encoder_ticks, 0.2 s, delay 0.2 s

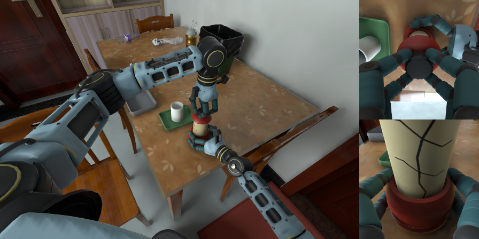R joints 27 11 -56 79 -112 14 -131, 527 139 36, 50 83 -24, 86 -52 0, 67, tips 19 -40 131, 19 44 132, -19 51 131, -19 -49 131. L joints 78 30 -69 85 78 -103 107, 528 138 168, 0 -1 -100, -56 -83 0, 17, tips 20 16 130, 19 -17 131, -19 -15 130, -19 15 130. Torso joints 639. Base. Head 26 48. Camera 124 35 578, 60 29 -74, 44 -90 0
2360,2177,1407,2946,779,2203,558,67,19,-40,131,19,44,132,-19,51,131,-19,-49,131,2933,2394,1263,3013,2934,877,3269,17,20,16,130,19,-17,131,-19,-15,130,-19,15,130,639,0,0,2048,2343,2594

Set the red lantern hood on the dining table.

2358,2178,1405,2945,776,2201,555,52,17,-11,125,27,-5,116,-8,-4,117,-8,6,115,2912,2383,1306,3012,2908,847,3791,2,19,-5,121,20,14,114,-18,12,115,-18,-14,114,639,0,0,2048,2343,2594
